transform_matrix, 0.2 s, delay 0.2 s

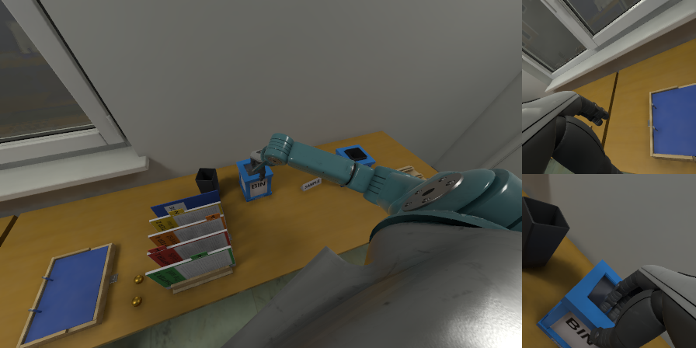R 500 -347 135, 0 0 -100, 97 -25 0, 22, tips 15 27 125, 21 64 126, 4 63 126. L 438 374 273, 0 0 -100, -95 -31 0, 96, tips 15 12 123, 21 -106 124, 4 -106 125. Base. Head -39 47. Camera 119 -50 655, 53 -43 -73, -63 -78 0
right matrix: 0.255 0.967 0.004 0.500 0.967 -0.255 0.000 -0.347 0.001 0.004 -1.000 0.135; gripper: 0.022; thumb: 0.015 0.027 0.125; index: 0.021 0.064 0.126; middle: 0.004 0.063 0.126
left matrix: 0.310 -0.951 0.001 0.438 -0.951 -0.310 0.001 0.374 0.000 -0.001 -1.000 0.273; gripper: 0.096; thumb: 0.015 0.012 0.123; index: 0.021 -0.106 0.124; middle: 0.004 -0.106 0.125
base: 0.000 0.000 0.000
head: -0.680 0.821

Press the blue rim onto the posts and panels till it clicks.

right matrix: 0.255 0.967 0.003 0.499 0.967 -0.255 -0.001 -0.347 0.000 0.003 -1.000 0.143; gripper: 0.042; thumb: 0.015 0.016 0.125; index: 0.021 0.077 0.126; middle: 0.004 0.077 0.126
left matrix: 0.310 -0.951 0.000 0.437 -0.951 -0.310 0.000 0.374 0.000 0.000 -1.000 0.273
head: -0.678 0.821
